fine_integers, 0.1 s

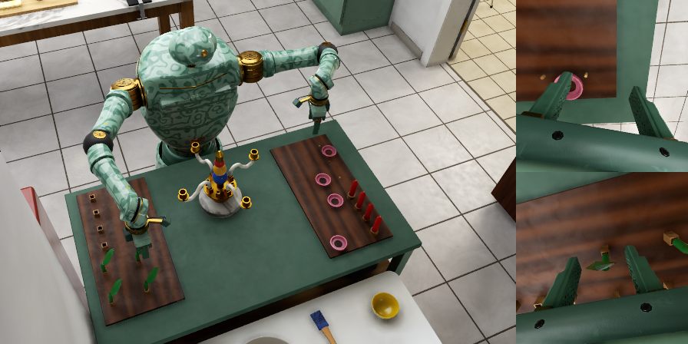R 679 -341 100, 0 -1 -100, 100 0 0, 54. L 394 398 123, 0 0 -100, -96 27 0, 70. Base. Camera 1548 -370 1509, -57 27 -78, 38 92 4
67881,-34084,9988,22176,22153,-125,5423,39440,39815,12337,18913,-25015,13,7040,0,0,0

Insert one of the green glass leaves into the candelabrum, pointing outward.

67933,-34064,9752,22173,22154,-93,5423,39437,39831,12332,18914,-25016,11,7040,15,-18,1
